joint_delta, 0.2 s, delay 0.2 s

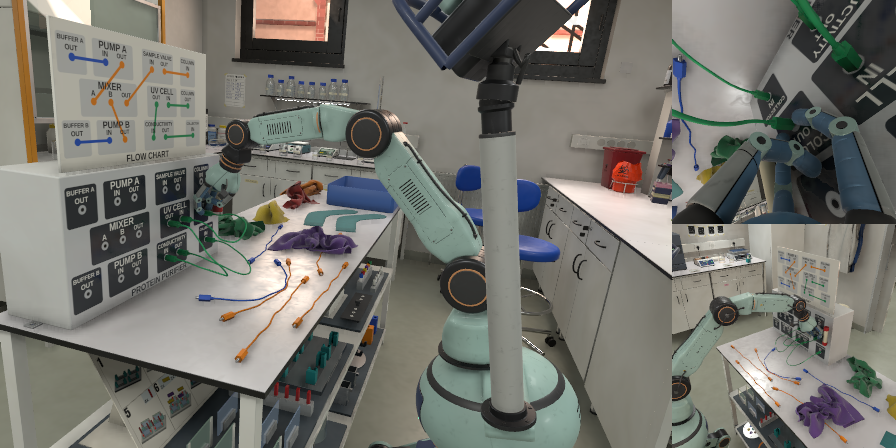R joints 9 25 66 1 49 -12, 675 -107 154, 48 -9 -87, 88 8 47, 30, tips 0 29 102, 18 9 146, -18 9 145. Torso joints 144. Base. Camera 10 928 455, 27 -93 -25, -95 -29 8

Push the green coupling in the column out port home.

R500500498500503500493t500487521i498501501m502501501 B500500500
